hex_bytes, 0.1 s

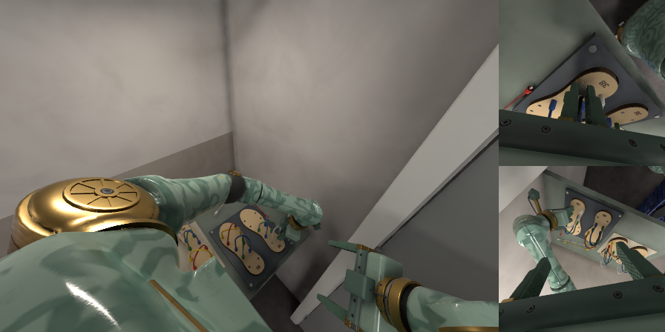R 175 401 136, -31 76 57, -37 46 -81, 100. L 131 664 356, -35 93 9, -27 -1 -96, 11. Base. Head 46 39. Camera 707, 0 63 78, 100 0 0

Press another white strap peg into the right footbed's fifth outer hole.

80080080080080080017480A801837800800800FFC800800800800800
